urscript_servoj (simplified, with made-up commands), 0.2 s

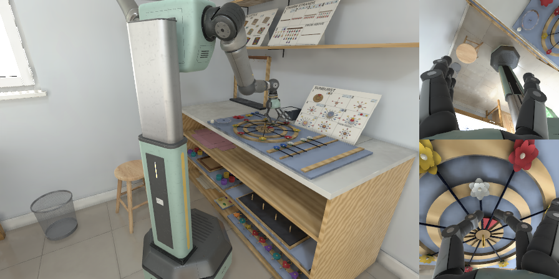R joints 33 1 -8 55 54 -89 45, 617 -294 860, -2 -11 -99, -5 -99 11, 18, tips 0 -20 145, 23 103 129, 0 16 147, -23 100 132. L joints 162 52 -139 121 -84 39 -127, 411 331 1314, 0 0 -100, 0 -100 0, 126, tips 0 76 145, 23 -74 147, 0 -74 147, -23 -74 147. Torso joints 888. Base. Camera -786 -691 1308, 78 50 -38, 54 -84 -2
right: servoj([0.5806, 0.0189, -0.1354, 0.9627, 0.9375, -1.5536, 0.7892])
right: rq_move(218)
right: set_thumb([0.000, -0.020, 0.145])
right: set_index([0.023, 0.103, 0.129])
right: set_middle([0.000, 0.016, 0.147])
right: set_ring([-0.023, 0.100, 0.132])
left: servoj([2.8198, 0.9109, -2.4205, 2.1176, -1.4637, 0.6810, -2.2112])
left: rq_move(0)
left: set_thumb([0.000, 0.076, 0.145])
left: set_index([0.023, -0.074, 0.147])
left: set_middle([0.000, -0.074, 0.147])
left: set_ring([-0.023, -0.074, 0.147])
set_torso([0.888])
set_base([0.000, 0.000, 0.0000])

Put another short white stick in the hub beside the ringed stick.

right: servoj([0.4977, 0.0999, -0.1283, 1.1119, 0.8974, -1.6220, 0.6481])
right: rq_move(219)
right: set_thumb([0.000, -0.019, 0.145])
right: set_ring([-0.023, 0.103, 0.128])
left: servoj([2.8202, 0.9106, -2.4198, 2.1187, -1.4636, 0.6813, -2.2097])
set_base([0.000, 0.000, 0.0002])
